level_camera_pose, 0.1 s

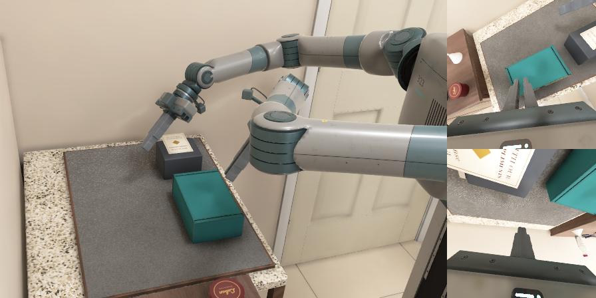R -156 752 1214, -53 63 -57, 60 -19 -77, 0. L 79 723 1061, -49 86 -16, -6 15 99, 12. Base. Camera 901, 4 52 85, 100 -8 0
R461688554447563443560481423000 L520681515451586484494515599012 B500500500

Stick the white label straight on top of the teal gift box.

R457686570433551446541464416000 L517676514457589485476504597004
